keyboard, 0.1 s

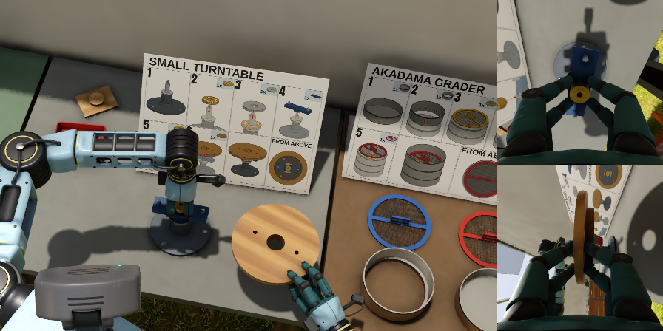R 231 1592 741, -56 -11 82, -6 99 9, 5, tips 19 -11 131, 19 10 130, -19 10 130, -19 -10 131. L -23 1599 901, 0 100 0, -4 0 -100, 19, tips 18 17 131, 19 -17 131, -19 -17 131, -19 18 131. Base. Camera 1717, 7 84 53, 100 -8 0

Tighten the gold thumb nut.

R> x5 L> q12 x1
